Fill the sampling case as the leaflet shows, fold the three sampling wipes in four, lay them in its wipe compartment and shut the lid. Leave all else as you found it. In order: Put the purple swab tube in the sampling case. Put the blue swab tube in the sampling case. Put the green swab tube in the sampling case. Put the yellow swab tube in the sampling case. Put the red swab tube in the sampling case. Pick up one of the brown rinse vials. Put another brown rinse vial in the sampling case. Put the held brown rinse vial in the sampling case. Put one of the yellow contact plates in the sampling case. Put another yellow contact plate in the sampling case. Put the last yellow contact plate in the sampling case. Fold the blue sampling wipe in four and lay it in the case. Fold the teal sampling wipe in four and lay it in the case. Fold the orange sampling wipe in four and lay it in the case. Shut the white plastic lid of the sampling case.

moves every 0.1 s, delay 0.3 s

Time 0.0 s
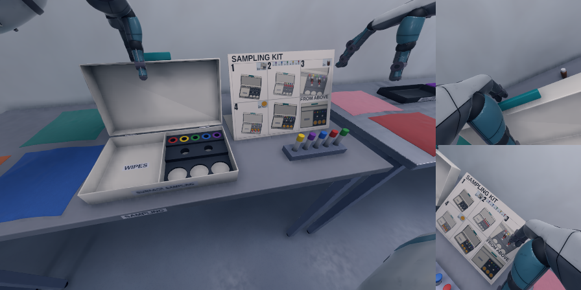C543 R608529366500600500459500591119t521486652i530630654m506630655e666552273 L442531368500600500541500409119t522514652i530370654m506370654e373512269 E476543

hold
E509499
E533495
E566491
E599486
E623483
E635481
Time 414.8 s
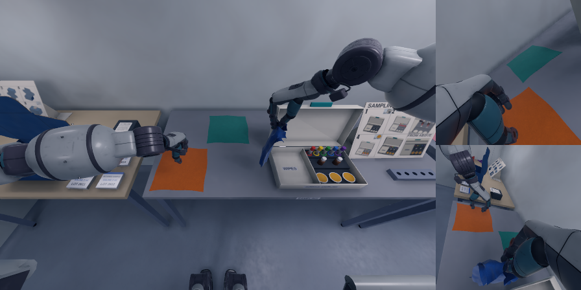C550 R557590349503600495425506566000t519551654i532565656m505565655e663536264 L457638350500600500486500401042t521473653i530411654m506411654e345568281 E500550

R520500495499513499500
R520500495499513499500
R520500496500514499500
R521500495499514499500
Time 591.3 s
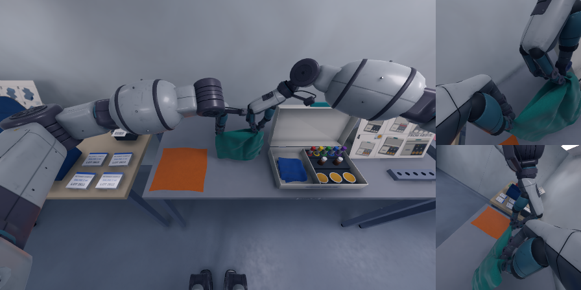C550 R542610365500600500400500509000t523551653i536565655m506561655e649552289 L502613364500600500486500401000t518452654i529439654m506439655e384570320 E500550

R502517484 L499517484
R502517483 L499517485
R502517484 L499517485
R501517484e505501492 L499517484e498508495
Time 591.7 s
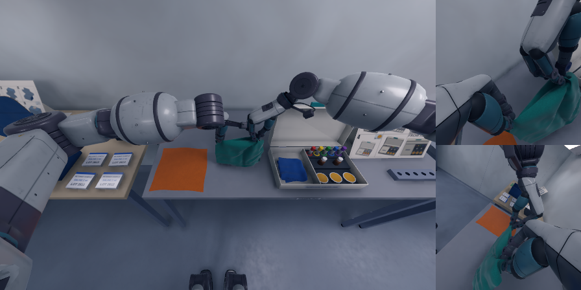C550 R542617358500600500400500509000t523551653i536565655m506561655e652554285 L502620357500600500486500401000t518452654i529439654m506439655e383575318 E500550

R502517483 L500517484e498507496
R502516483 L500516484
R502518483 L499517484
R502517484 L499517484
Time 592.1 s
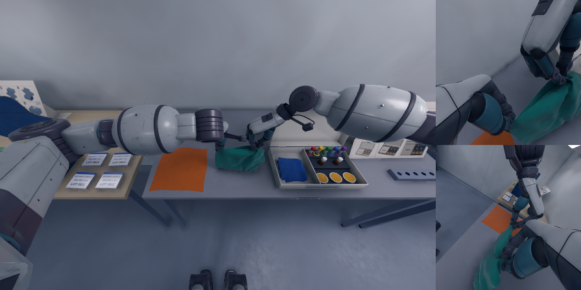C550 R542624351500600500400500509000t523551653i536565655m506561655e654555281 L502626350500600500486500401000t518452654i529439654m506439655e382579316 E500550

R502517484 L499517484
R502517484 L499517484
R502516484 L499517485
R502516484 L500516484e499508496
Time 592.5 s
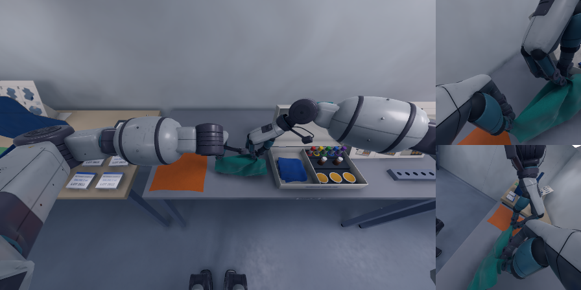C550 R542631344500600500400500509000t523551653i536565655m506561655e656557277 L502633344500600500486500401000t518452654i529439654m506439655e382584314 E500550

R502515485 L500514486
R502513487 L499512489
R502510491 L499509492
R501506495 L499506495
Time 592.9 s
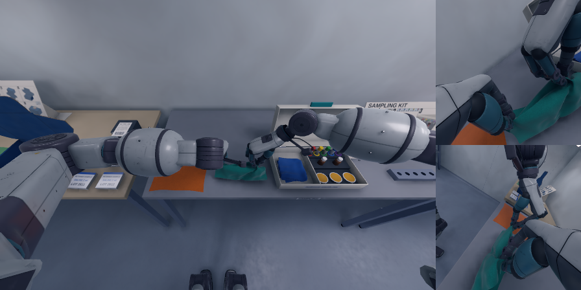C550 R542637337500600500400500509000t523551653i536565655m506561655e657559274 L502640337500600500486500401000t518452654i529439654m506439655e382587312 E500550

R501503498 Lm501511494
hold
hold
L500501500
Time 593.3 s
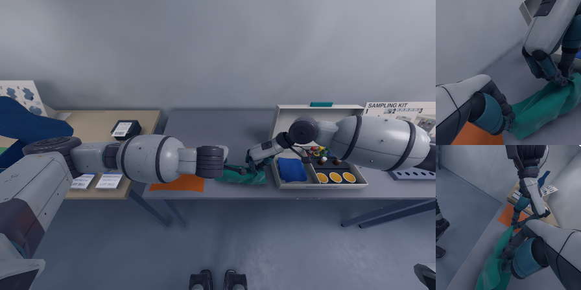C550 R542641334500600500400500509000t523551653i536565655m506561655e658560273 L502642334500600500486500401000t518451653i529439654m506438655e382589311 E500550

hold
hold
hold
hold
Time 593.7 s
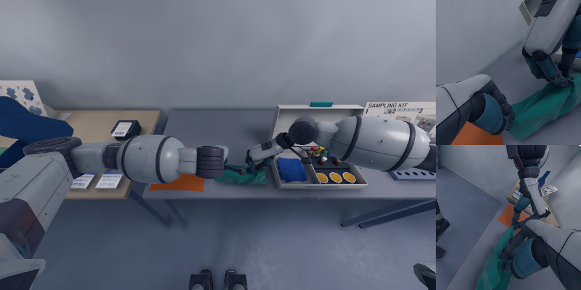C550 R542641334500600500400500509000t523551653i536565655m506561655e657560273 L502643334500600500486500401000t517451653i529439654m507438655e382590311 E500550

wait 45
R501502498 L499502499
R501503497 L500503497
R501505494 L500505497
R500506491 L500506499500501500500
R499509488 L500505506
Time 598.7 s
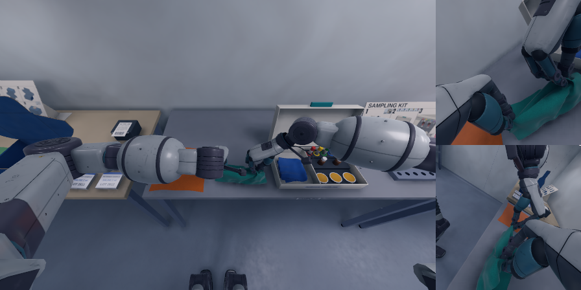C550 R542641334500600500400500509000t524551653i536565655m506560654e658560273 L502643334500600500486500401000t517451653i529439654m507438656e382590311 E500550

R499510488 L500502513500501499500
R500507498499501500500e500499502 L500501517500501500500e497493502
R500504509499502499500 L499501518500502500500e498492503
R501502516500502499500 L499502519e498494502
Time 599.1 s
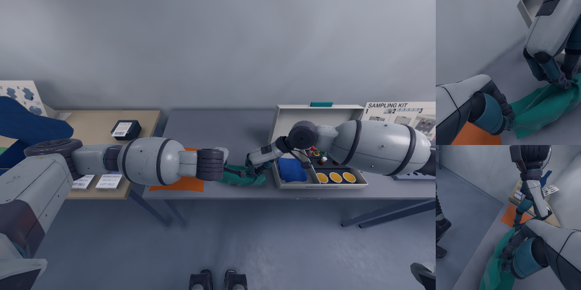C550 R541644330500600500400500509000t524551653i536565655m506560654e658561271 L503645335500600500485500401000t517451653i529439654m507438656e382590310 E500550

R501503516500502500500 L499504518500501500500e498496501
R502502517500502500500 L499504518500501500500
R502504516500502499500 L499505517
R501508515500502499500 L499508516500501500500
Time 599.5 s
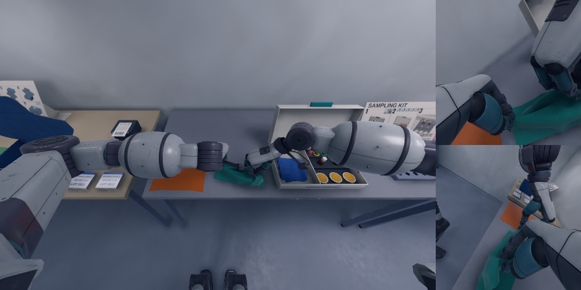C550 R541645334500600500401500512000t524551653i536565655m506560654e657561274 L503645342500600500483500401000t517451653i529440654m507438656e382587311 E500550

R501510515500502500500 L499509515501502500500
R502511514 L499511515
R502512512500501500500 L500512514500501500500
R501514511500501499500 L500513512500502500500
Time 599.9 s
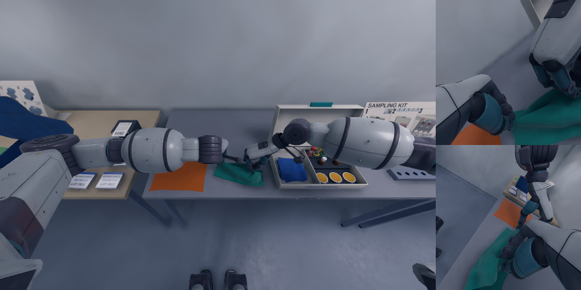C550 R541647341500600500401500515000t524551653i536565655m506560654e654563278 L503648350500600500482500402000t517451653i529440654m507438656e382587312 E500550

R501515510501501499500 L499513510e499501500
R501516505501501500500 L499515505e499503499
R502517500500501500500 L499516500e500506497
R502515496 L500514496
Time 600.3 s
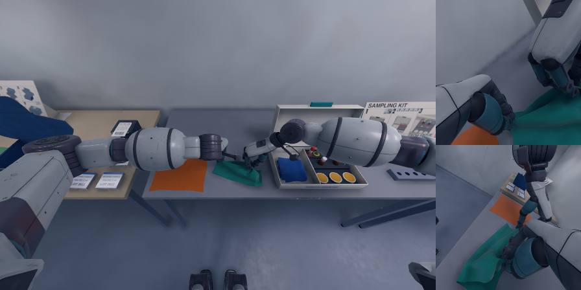C550 R541652346500600499401501517000t524551653i536565655m506560654e652566281 L503653355500600500479500402000t517451653i529440654m507438656e382588312 E500550

R501513495 L500511496
R501509496 L499509497
R501506497 L499506498
hold
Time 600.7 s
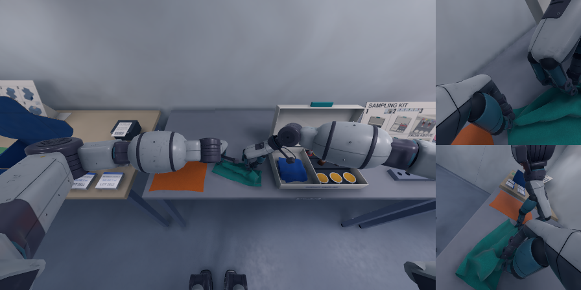C550 R541658346500600499402500518000t524551653i536565655m506560654e651568281 L503658355500600500479500402000t517451653i529440654m507438656e383591310 E500550

L500502499
hold
hold
hold
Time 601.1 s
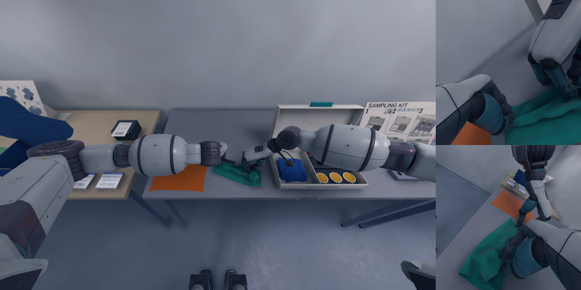C550 R541660346500600500402500518000t524551653i536565655m506560654e652568280 L503660354500600500479500402000t517451653i529440654m507438656e383592310 E500550

hold
hold
hold
hold
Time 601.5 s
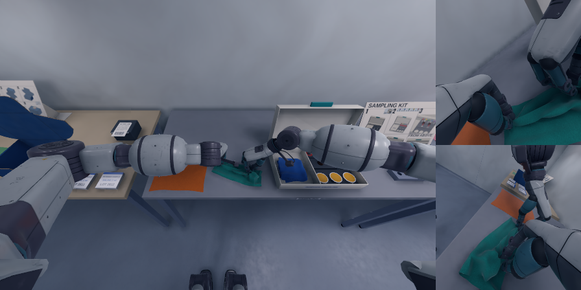C550 R541660346500600500402500518000t524551653i536565655m506560654e652568280 L503660354500600500479500402000t517451653i529440654m507438656e383592310 E500550

hold
hold
hold
hold
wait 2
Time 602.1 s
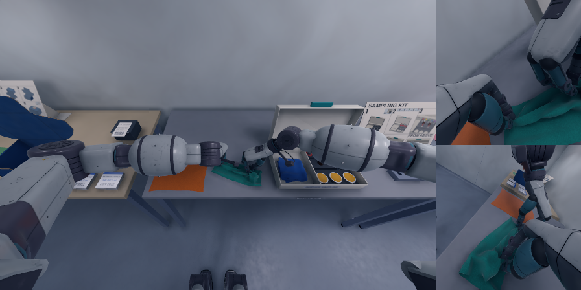C550 R541660346500600500402500518000t524551653i536565655m506560654e652568280 L503660354500600500479500402000t517451653i529440654m507438656e383592310 E500550

hold
hold
hold
hold
hold
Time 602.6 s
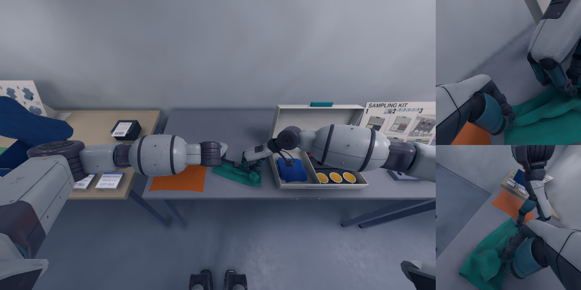C550 R541660346500600500402500518000t524551653i536565655m506560654e652568280 L503660354500600500479500402000t517451653i529440654m507438656e383592310 E500550

hold
hold
hold
hold
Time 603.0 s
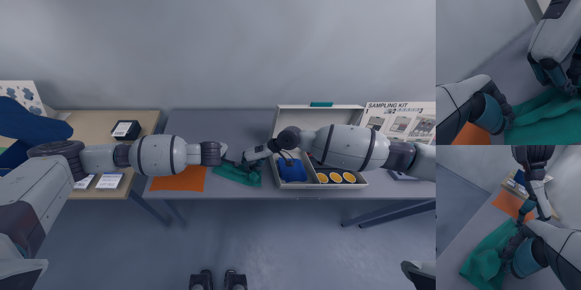C550 R541660346500600500402500518000t524551653i536565655m506560654e652568280 L503660354500600500479500402000t517451653i529440654m507438656e383592310 E500550

hold
hold
hold
hold
hold
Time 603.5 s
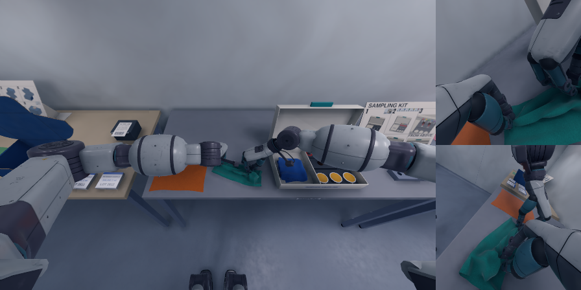C550 R541660346500600500402500518000t524551653i536565655m506560654e652568280 L503660354500600500479500402000t517451653i529440654m507438656e383592310 E500550

hold
hold
hold
hold
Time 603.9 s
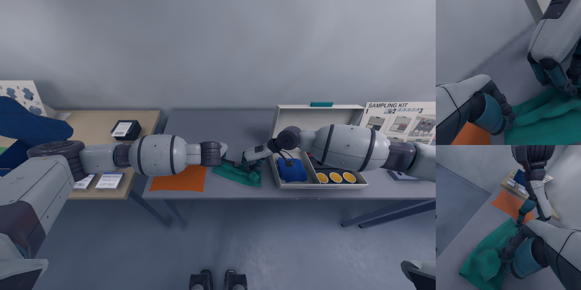C550 R541660346500600500402500518000t524551653i536565655m506560654e652568280 L503660354500600500479500402000t517451653i529440654m507438656e383592310 E500550

hold
hold
hold
hold
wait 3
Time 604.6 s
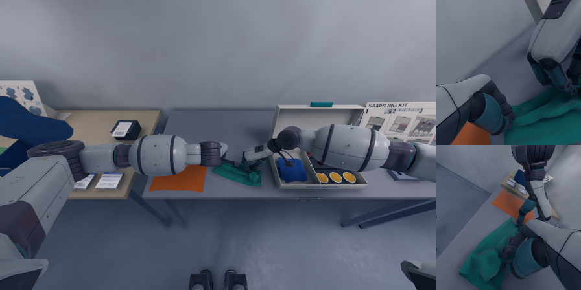C550 R541660346500600500402500518000t524551653i536565655m506560654e652568280 L503660354500600500479500402000t517451653i529440654m507438656e383592310 E500550

hold
hold
hold
hold
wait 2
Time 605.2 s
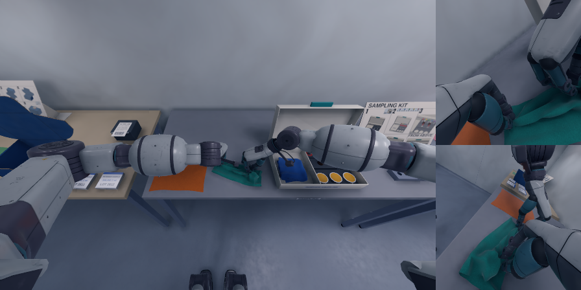C550 R541660346500600500402500518000t524551653i536565655m506560654e652568280 L503660354500600500479500402000t517451653i529440654m507438656e383592310 E500550

hold
hold
hold
hold
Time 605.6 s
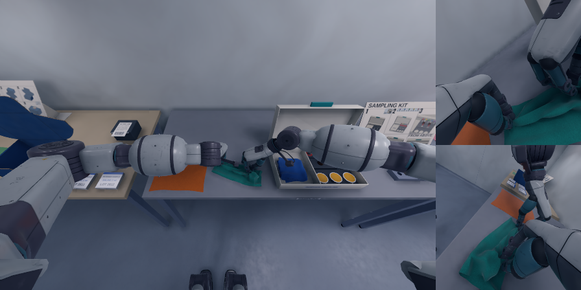C550 R541660346500600500402500518000t524551653i536565655m506560654e652568280 L503660354500600500479500402000t517451653i529440654m507438656e383592310 E500550

hold
hold
hold
hold
hold
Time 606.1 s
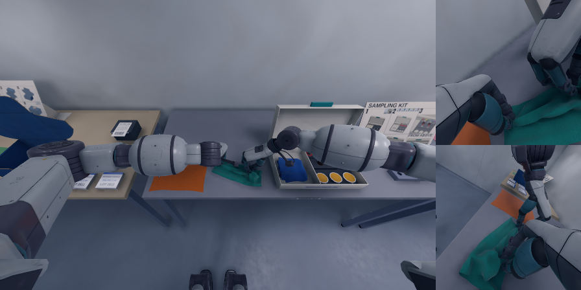C550 R541660346500600500402500518000t524551653i536565655m506560654e652568280 L503660354500600500479500402000t517451653i529440654m507438656e383592310 E500550

hold
hold
hold
hold
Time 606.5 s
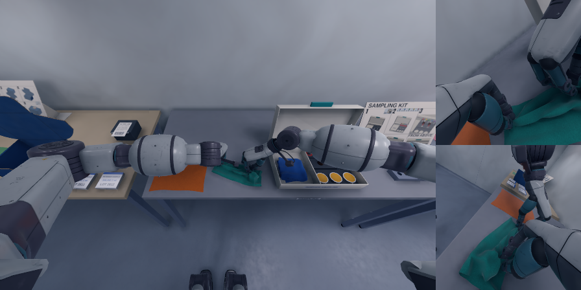C550 R541660346500600500402500518000t524551653i536565655m506560654e652568280 L503660354500600500479500402000t517451653i529440654m507438656e383592310 E500550

hold
hold
hold
hold
hold
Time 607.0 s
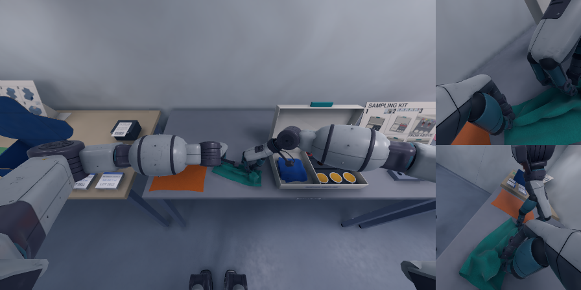C550 R541660346500600500402500518000t524551653i536565655m506560654e652568280 L503660354500600500479500402000t517451653i529440654m507438656e383592310 E500550

hold
hold
hold
hold
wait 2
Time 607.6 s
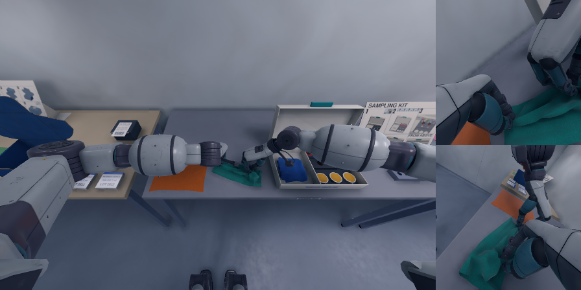C550 R541660346500600500402500518000t524551653i536565655m506560654e652568280 L503660354500600500479500402000t517451653i529440654m507438656e383592310 E500550

hold
hold
hold
hold
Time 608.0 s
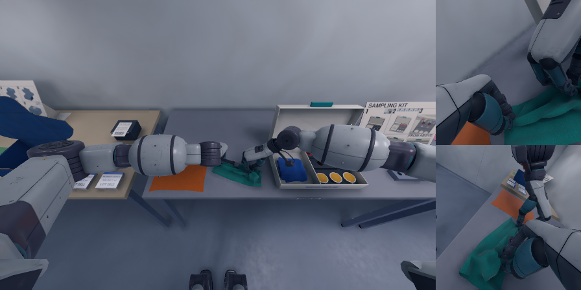C550 R541660346500600500402500518000t524551653i536565655m506560654e652568280 L503660354500600500479500402000t517451653i529440654m507438656e383592310 E500550

hold
hold
hold
hold
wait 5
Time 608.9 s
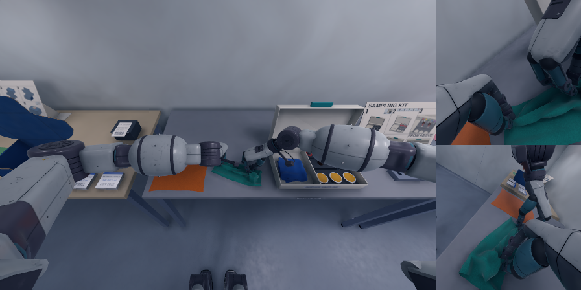C550 R541660346500600500402500518000t524551653i536565655m506560654e652568280 L503660354500600500479500402000t517451653i529440654m507438656e383592310 E500550

hold
hold
hold
hold
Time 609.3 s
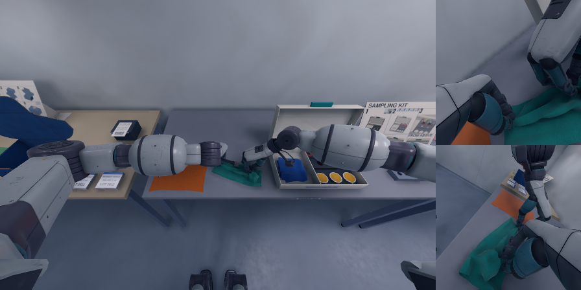C550 R541660346500600500402500518000t524551653i536565655m506560654e652568280 L503660354500600500479500402000t517451653i529440654m507438656e383592310 E500550

hold
hold
hold
hold
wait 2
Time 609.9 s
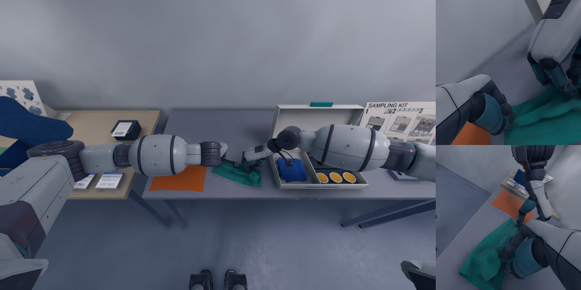C550 R541660346500600500402500518000t524551653i536565655m506560654e652568280 L503660354500600500479500402000t517451653i529440654m507438656e383592310 E500550

hold
R501499499 L499497499
R501495498 L499493498
R502488497e503491498 L500487496500499500500
R502482496 L500482494500498500500
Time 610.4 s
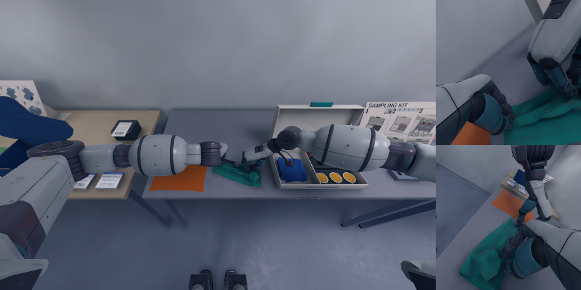C550 R541660346500600500402500518000t524551653i536565655m506560654e652568280 L503660354500600500479500402000t517451653i529440654m507438656e383592310 E500550

R502476495 L500476492500498500500e498490504
R501474493 L499473490500498500500e499489506
R501471493 L499470489499497501500e500489506
R501471492 L499471488498497501500e501490506
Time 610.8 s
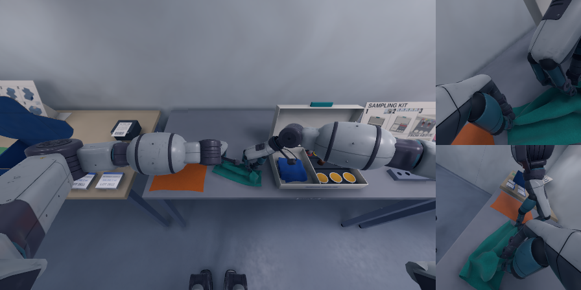C550 R541653345500600500402500518000t524551653i536565655m506560654e653565279 L503654352500600500481500402000t517451653i529440654m507438656e382589311 E500550

R501471492500500500500 L499472488498498501500e501489506
R501473490 L499473487497498501500e502490506
R500472488 L499472486496497501500e502490507
R500472487 L499473485496497501500e503489507
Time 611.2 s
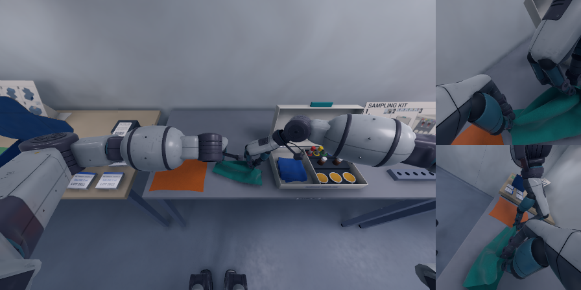C550 R541640342500600500402500518000t524551653i536565655m506560654e656559276 L503641347500600499485499401000t517451653i529439654m507438656e382585313 E500550

R499473486 L499474484495497501500e503490507
R499473486 L499473484495497501500e504489508
R499474486 L498475484494498501500e504490508
R499473487 L498474484494498501500e504490508
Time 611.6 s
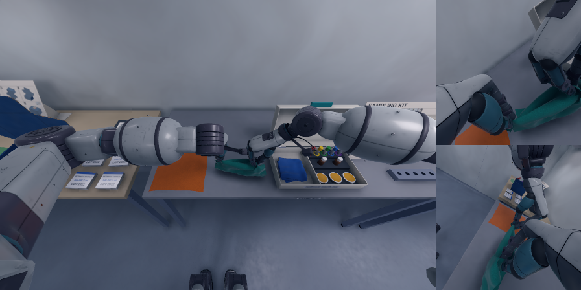C550 R541628336500600500402500518000t524551653i536565655m506560654e659555272 L502629340500600494489494401000t517451653i529439654m507438656e383580316 E500550

R499473486 L499474484495497501500e506490508
R499473486 L499473484495497501500e506486508
R499473486 L499474484495497501500e503473511
R499474487 L499475484495498501500e501460513
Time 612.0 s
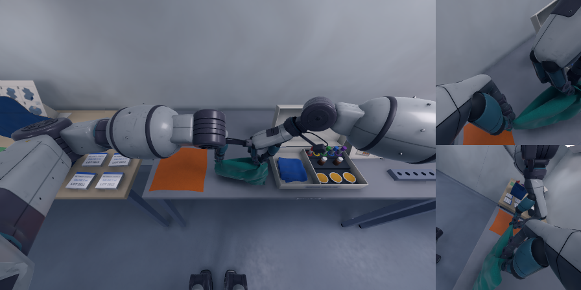C550 R540616330500600500402500518000t524551653i536565655m506560654e661550268 L501618332500599486493487401000t517450653i529439654m507438656e385576319 E500550

R499478488 L499477486495498501500e500458512
R499481490 L499480488495498500500e500462508
R499487493 L499486492e500472505
R500492496 L499492496498499500500e500480503
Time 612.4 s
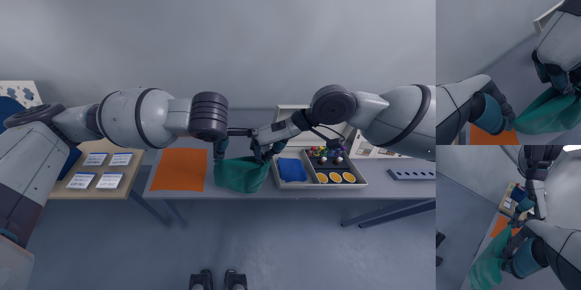C550 R540605324500600500402500518000t524551653i536565655m506560654e663547265 L501607326500598480497480402000t517450653i529439654m507438656e386562323 E500550

L500497498
R500498500 L500498500
hold
hold
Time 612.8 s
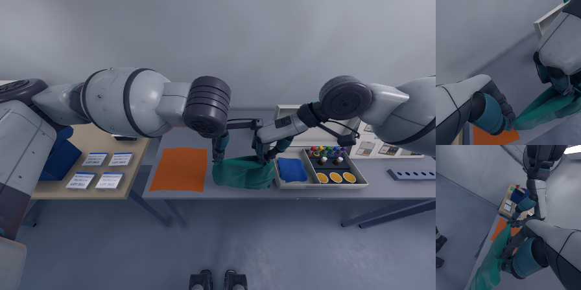C550 R539599321500600500402500518000t524551653i536565655m506560654e663545264 L500601322500597477499477403000t517450653i529439654m507438656e386553325 E500550

L500500500
Rt501529487
hold
hold
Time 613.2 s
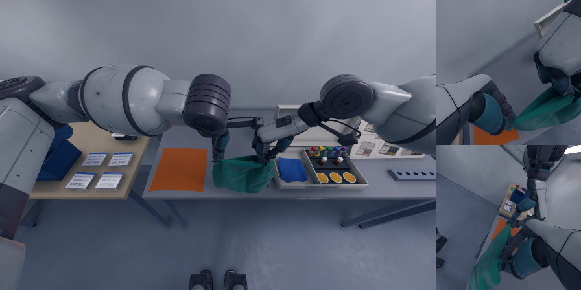C550 R539599321500600500402500518000t524551653i536565655m506560654e663545264 L500601322500597476499476403000t517450653i529439654m507438656e386553325 E500550

hold
hold
hold
hold
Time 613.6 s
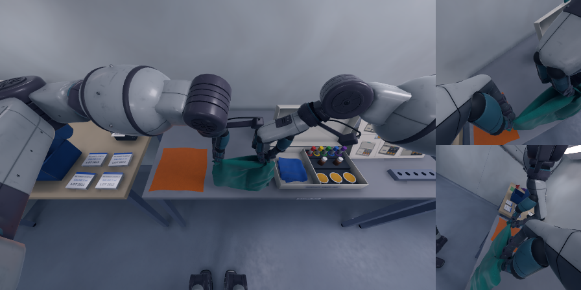C550 R539599321500600500402500518000t524551653i536565655m506560654e663545264 L500601322500597476499476403000t517450653i529439654m507438656e386553325 E500550

hold
hold
hold
hold
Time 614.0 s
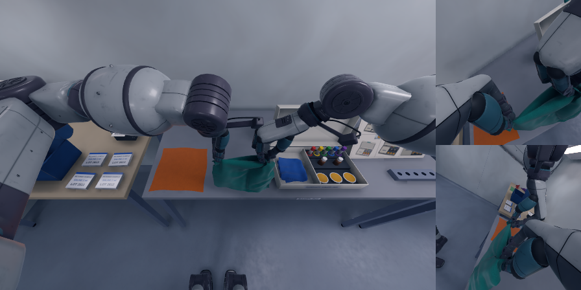C550 R539599321500600500402500518000t524551653i536565655m506560654e663545264 L500601322500597476499476403000t517450653i529439654m507438656e386553325 E500550

hold
hold
hold
hold
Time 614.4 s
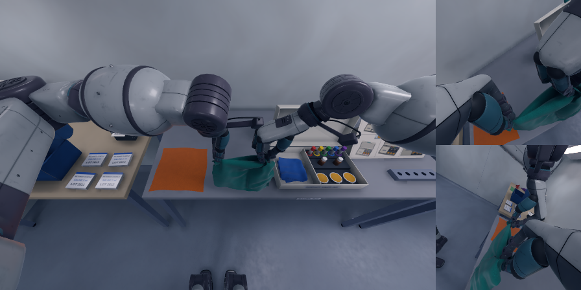C550 R539599321500600500402500518000t524551653i536565655m506560654e663545264 L500601322500597476499476403000t517450653i529439654m507438656e386553325 E500550

hold
hold
hold
hold
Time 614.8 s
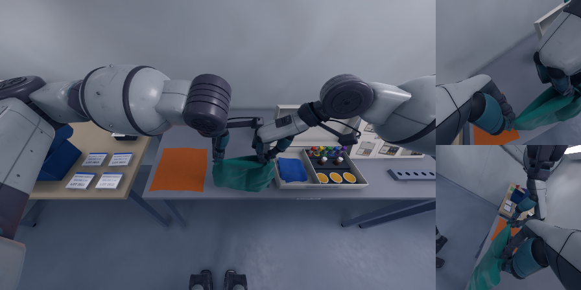C550 R539599321500600500402500518000t524551653i536565655m506560654e663545264 L500601322500597476499476403000t517450653i529439654m507438656e386553325 E500550

hold
hold
hold
hold
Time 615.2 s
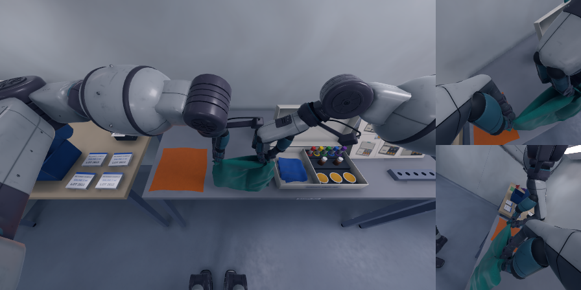C550 R539599321500600500402500518000t524551653i536565655m506560654e663545264 L500601322500597476499476403000t517450653i529439654m507438656e386553325 E500550

hold
hold
hold
hold
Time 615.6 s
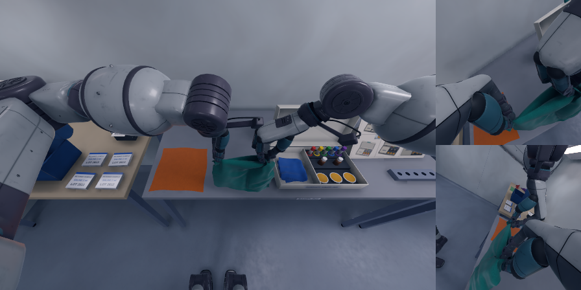C550 R539599321500600500402500518000t524551653i536565655m506560654e663545264 L500601322500597476499476403000t517450653i529439654m507438656e386553325 E500550

hold
hold
hold
hold
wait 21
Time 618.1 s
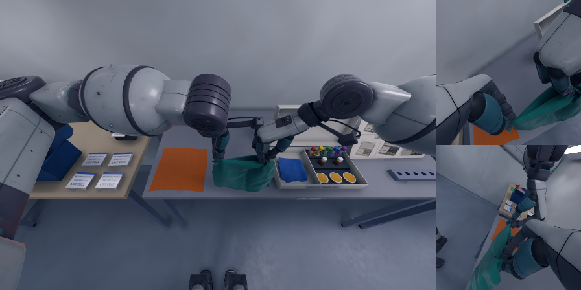C550 R539599321500600500402500518000t524551653i536565655m506560654e663545264 L500601322500597476499476403000t517450653i529439654m507438656e386553325 E500550

hold
hold
hold
hold
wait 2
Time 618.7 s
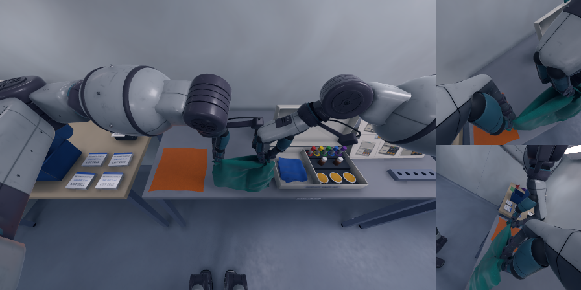C550 R539599321500600500402500518000t524551653i536565655m506560654e663545264 L500601322500597476499476403000t517450653i529439654m507438656e386553325 E500550

hold
hold
hold
hold
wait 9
